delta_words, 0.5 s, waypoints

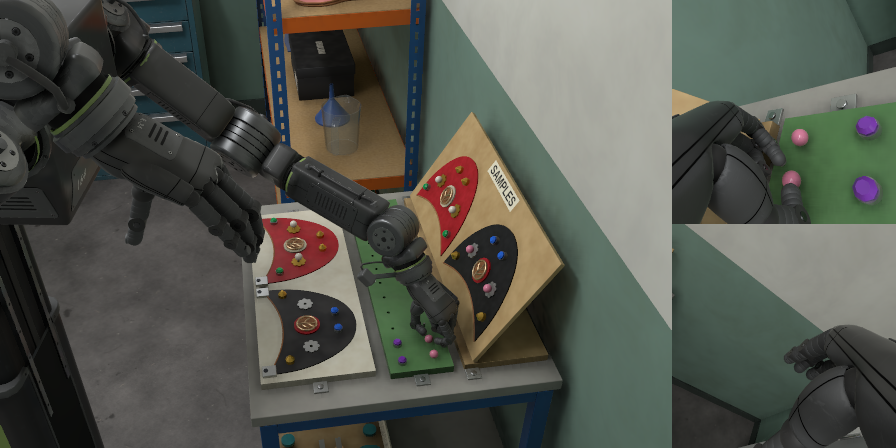R -127 377 489, 0 100 0, 100 0 -5, 81, tips 13 -10 103, 18 89 104, 3 90 105, -11 90 102, -24 88 86. L 139 917 889, 0 100 0, -74 0 67, 10, tips 14 -23 90, 15 -54 91, 6 -37 62, -8 -34 56, -18 -33 50. Base. Camera 923, -1 60 80, 100 2 0

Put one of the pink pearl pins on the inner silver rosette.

R right 0 L down 1 tipaway 0 close 8t501497500i501510500m500500500l501500499 B500500500
